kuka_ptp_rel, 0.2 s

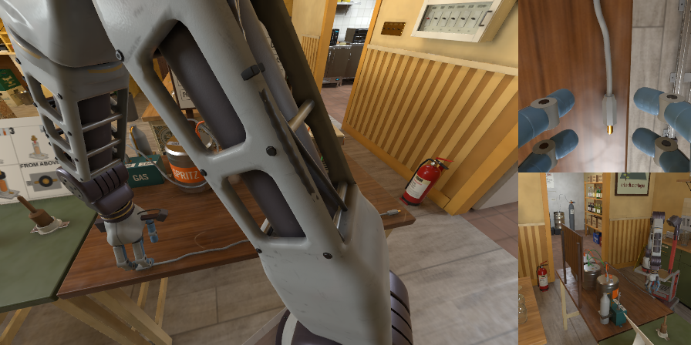R joints -30 24 122 0 33 -129, 696 227 74, 1 1 -100, -93 37 -1, 46, tips 19 -31 147, 18 31 147, -18 31 147, -18 -31 146. Torso joints 364. Base. Head -35 38. Camera 299 141 547, 65 -45 -62, -57 -82 0

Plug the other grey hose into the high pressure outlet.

PTP_REL {A1 -0.10, A2 1.00, A3 0.34, A4 0.01, A5 -1.34, A6 0.09}
GRIP(36.1)
SET_thumb({thumb_x 0.0, thumb_y 1.0, thumb_z 0.0})
SET_index({index_x 0.0, index_y -2.0, index_z 0.0})
SET_middle({middle_x 0.0, middle_y -2.0, middle_z 0.0})
SET_ring({ring_x 0.0, ring_y 2.0, ring_z 0.0})
